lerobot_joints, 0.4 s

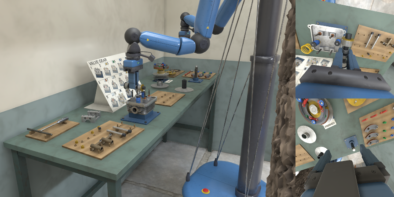R joints 20 28 81 0 -108 -20, 563 -393 265, 0 0 -100, 0 -100 0, 94. L joints 51 4 100 0 -103 -41, 321 509 184, 0 0 -100, -16 99 0, 18. Torso joints 845. Base. Camera -434 1403 484, 57 -76 -30, -80 -60 0
{"right_j1.pos": 20.2, "right_j2.pos": 27.6, "right_j3.pos": 80.5, "right_j4.pos": 0.0, "right_j5.pos": -108.1, "right_j6.pos": -20.2, "right_grip.pos": 100, "left_j1.pos": 50.6, "left_j2.pos": 3.7, "left_j3.pos": 99.8, "left_j4.pos": 0.0, "left_j5.pos": -103.3, "left_j6.pos": -41.3, "left_grip.pos": 19, "t1.pos": 845.0, "forward.pos": 0.0, "left.pos": 0.0, "turn_left.pos": 0.0}

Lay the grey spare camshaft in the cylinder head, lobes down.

{"right_j1.pos": 20.2, "right_j2.pos": 27.5, "right_j3.pos": 80.7, "right_j4.pos": -0.1, "right_j5.pos": -108.2, "right_j6.pos": -20.2, "right_grip.pos": 100, "left_j1.pos": 41.2, "left_j2.pos": -1.7, "left_j3.pos": 104.7, "left_j4.pos": 0.1, "left_j5.pos": -103.2, "left_j6.pos": -30.0, "left_grip.pos": 0, "t1.pos": 845.1, "forward.pos": 0.0, "left.pos": -0.1, "turn_left.pos": 0.0}
